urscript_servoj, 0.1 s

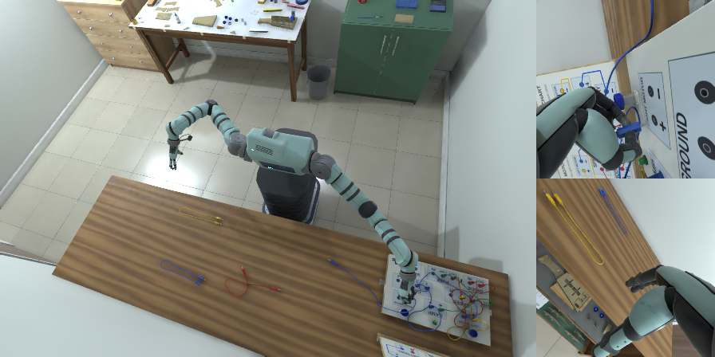R joints -62 56 99 122 132 -89 15, 244 -550 192, -1 -15 -99, 100 -1 -1, 81, tips 13 -10 103, 18 89 104, 3 90 105. L joints 42 62 29 55 69 -64 -61, 602 734 65, 33 67 -67, -91 41 -3, 2, tips 14 -26 90, 16 -45 92, 5 -38 52. Torso joints 119. Base. Camera 810 320 1446, -41 -24 -88, -29 95 -13
servoj([-1.0748, 0.9788, 1.7200, 2.1272, 2.3001, -1.5474, 0.2575]) # right
rq_move(0) # right
set_thumb([0.013, -0.010, 0.103]) # right
set_index([0.018, 0.089, 0.104]) # right
set_middle([0.003, 0.090, 0.105]) # right
servoj([0.7368, 1.0821, 0.5090, 0.9614, 1.1986, -1.1102, -1.0720]) # left
rq_move(247) # left
set_thumb([0.014, -0.026, 0.090]) # left
set_index([0.016, -0.045, 0.092]) # left
set_middle([0.005, -0.038, 0.052]) # left
set_torso([0.119])
set_base([0.000, 0.000, 0.0000])

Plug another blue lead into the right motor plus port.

servoj([0.7525, 1.0756, 0.5002, 0.9272, 1.1937, -1.0860, -1.1022]) # left
rq_move(255) # left
set_thumb([0.015, -0.036, 0.086]) # left
set_index([0.019, -0.033, 0.084]) # left
set_middle([0.005, -0.038, 0.053]) # left
set_base([0.000, 0.000, 0.0001])
